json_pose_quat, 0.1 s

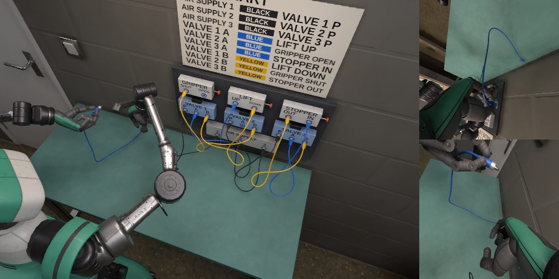R 556 -118 204, -25 -21 -95, 45 84 -30, 12, tips 18 28 106, 17 67 107, 6 43 74, -10 40 66, -22 39 59. L 507 26 315, 92 -38 -5, 26 53 81, 3, tips 16 -39 125, 24 -59 126, 6 -55 126, -10 -43 56, -22 -42 51. Base. Camera -19 -619 1104, 56 21 -80, 34 -94 -1
{"right": {"position": [0.556, -0.118, 0.204], "rotation": [0.096, -0.249, -0.954, 0.134], "gripper": 0.012, "thumb": [0.018, 0.028, 0.106], "index": [0.017, 0.067, 0.107], "middle": [0.006, 0.043, 0.074], "ring": [-0.010, 0.040, 0.066], "little": [-0.022, 0.039, 0.059]}, "left": {"position": [0.507, 0.026, 0.315], "rotation": [0.663, 0.448, 0.570, 0.187], "gripper": 0.003, "thumb": [0.016, -0.039, 0.125], "index": [0.024, -0.059, 0.126], "middle": [0.006, -0.055, 0.126], "ring": [-0.010, -0.043, 0.056], "little": [-0.022, -0.042, 0.051]}, "base": [0.000, 0.000, 0.000]}

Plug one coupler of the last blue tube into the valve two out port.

{"right": {"position": [0.554, -0.117, 0.202], "rotation": [0.096, -0.250, -0.954, 0.132], "little": [-0.021, 0.039, 0.059]}, "left": {"position": [0.504, 0.052, 0.350], "rotation": [0.661, 0.443, 0.574, 0.193], "gripper": 0.000, "thumb": [0.016, -0.052, 0.121], "index": [0.023, -0.053, 0.124], "middle": [0.006, -0.048, 0.123], "ring": [-0.011, -0.044, 0.055]}}
